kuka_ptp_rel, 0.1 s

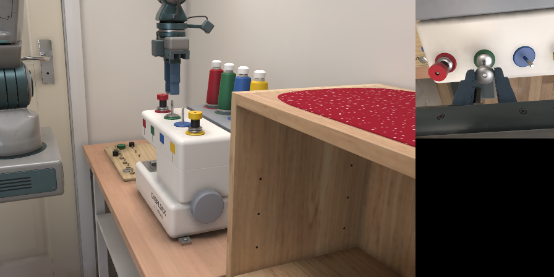R joints 83 16 69 115 -17 61 -7, 429 -158 997, 0 0 -100, 1 -100 0, 27. Torso joints 449. Camera 114 -1116 1160, 38 88 -27, 92 -39 2

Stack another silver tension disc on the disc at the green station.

GRIP(1.0)
